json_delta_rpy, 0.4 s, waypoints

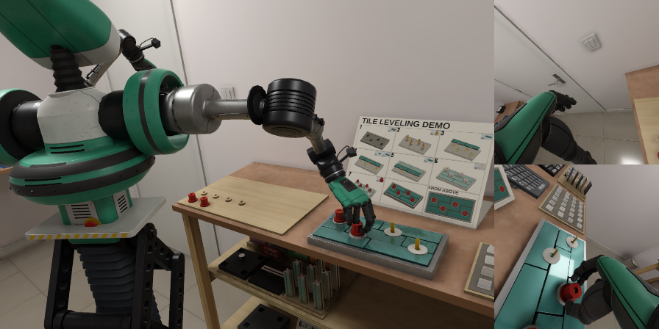R 140 -640 916, 0 0 -100, -73 -69 0, 34, tips 15 22 124, 24 71 125, 6 72 125, -10 40 63, -21 39 58. L 549 60 1294, 0 0 -100, -100 0 0, 96, tips 15 12 123, 21 -106 124, 4 -106 125, -13 -107 122, -28 -104 102. Base. Camera -705 -555 1412, 92 21 -33, 18 -97 -13

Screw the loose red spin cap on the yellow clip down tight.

{"right": {"position": {"x": 0.2, "y": -1.6, "z": 0.1}, "rotation": {"roll": -0.6, "pitch": 0.0, "yaw": 56.2}, "thumb": {"thumb_x": 0.1, "thumb_y": 0.1, "thumb_z": 0.0}, "index": {"index_x": 0.0, "index_y": -0.1, "index_z": 0.0}, "middle": {"middle_x": 0.0, "middle_y": -0.2, "middle_z": 0.2}, "ring": {"ring_x": 0.0, "ring_y": 0.0, "ring_z": 2.6}, "little": {"little_x": 0.0, "little_y": -0.3, "little_z": 1.6}}, "left": {"position": {"x": -1.1, "y": 0.5, "z": 0.6}, "rotation": {"roll": 0.0, "pitch": -0.1, "yaw": 0.1}}, "base": {"forward": 0.1, "left": 0.2, "turn_left": 0.1}}
